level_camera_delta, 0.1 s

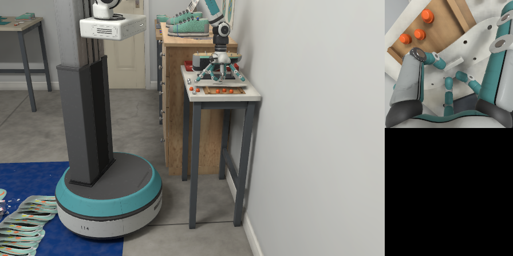R 155 532 1670, 2 98 -18, -10 18 98, 30, tips 0 -23 132, 113 -36 129, 13 18 132, -14 19 132, -113 -37 129. Camera 1379, 1 43 90, 100 -3 0

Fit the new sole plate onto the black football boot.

R500513498500500500501t500501500i500500500m500500500r500500500l500500500
